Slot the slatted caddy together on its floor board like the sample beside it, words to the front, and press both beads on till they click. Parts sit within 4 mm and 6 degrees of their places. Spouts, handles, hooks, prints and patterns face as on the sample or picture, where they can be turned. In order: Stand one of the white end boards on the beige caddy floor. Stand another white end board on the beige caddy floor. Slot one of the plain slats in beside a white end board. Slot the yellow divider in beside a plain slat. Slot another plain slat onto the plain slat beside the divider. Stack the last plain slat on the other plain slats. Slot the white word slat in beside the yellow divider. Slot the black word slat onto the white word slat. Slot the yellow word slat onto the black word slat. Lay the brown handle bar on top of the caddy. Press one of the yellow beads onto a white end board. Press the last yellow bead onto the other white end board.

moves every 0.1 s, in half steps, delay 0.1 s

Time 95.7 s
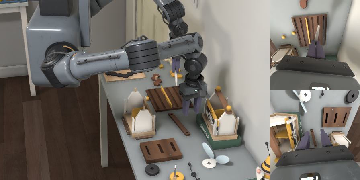C532 R558750609500600500408500460038e508661558 L548751693501600500599499484006e508658751

L452482438499582502500e500472467
L452488438499582502500e501472466
L452490438500582500500e503476462
L453490437500582500500e504476458
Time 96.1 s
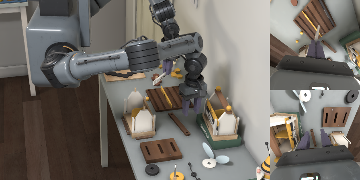C532 R558750609500600500408500460038e508661558 L537748679500600500571500429006e509652743

L452490438500582500500e501476456
L452490438500582500500e499476454
L452490438499582502500e501478453
L452488438499582502500e499478449
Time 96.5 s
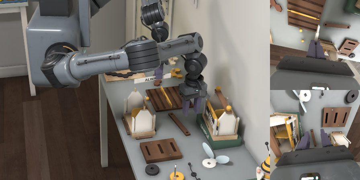C532 R558750609500600500408500460038e508661558 L528746667501600500523500403006e509648735

L453488439500582500500e496478446
L452490438500582500500e494478445
L452490438500582500500e491478443
L452490438500580500500e489480442
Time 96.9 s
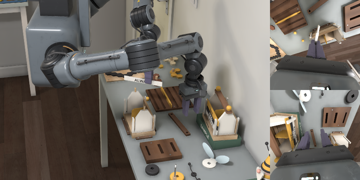C532 R558750609500600500408500460038e508661558 L516743652501600500455501411006e507642720

L452492438499580502500e488482443
L455498441499580502500
L458516446500574500500
L463536452500564500500
